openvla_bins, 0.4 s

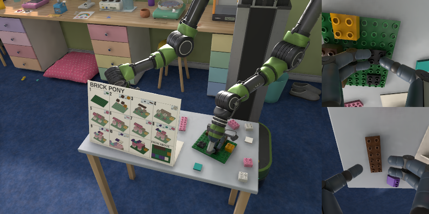R -179 -6 1262, 5 76 64, -19 64 -75, 43, tips 0 -30 129, 12 29 131, -12 30 131. L 234 186 1051, 6 77 64, -60 54 -59, 15, tips 0 16 129, 12 -16 131, -12 -16 131. Base. Camera 848, -5 -76 -65

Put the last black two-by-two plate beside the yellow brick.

128 128 128 128 128 128 87 128 128 128 128 128 128 128 128 128 128 129 129 128 128 128 0 128 128 128 128 128 128 128 128 128 128 128 128
